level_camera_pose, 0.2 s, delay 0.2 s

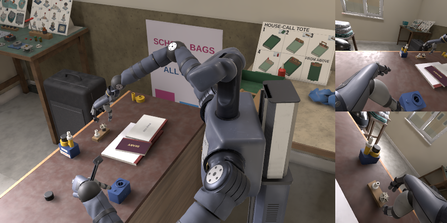R -374 993 1464, 1 100 0, -100 1 4, 45, tips 15 17 125, 23 76 125, 6 77 125, -10 40 66, -22 39 59. L -322 940 963, 28 73 63, 92 -1 -40, 96, tips 15 12 123, 21 -106 124, 4 -106 125, -13 -107 122, -28 -104 102. Base. Camera 1078, -3 55 83, 100 5 0
R407748616501600500400501504045t500500500i500500500m500500500r500500500l500500500 L419735491528573563592499460096t500500500i500500500m500500500r500500500l500500500 B500500500

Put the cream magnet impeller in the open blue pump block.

R405748616500600500400500504048t500499500i500502500m500501500r500500501l501500500 L421741479539558571588500452096
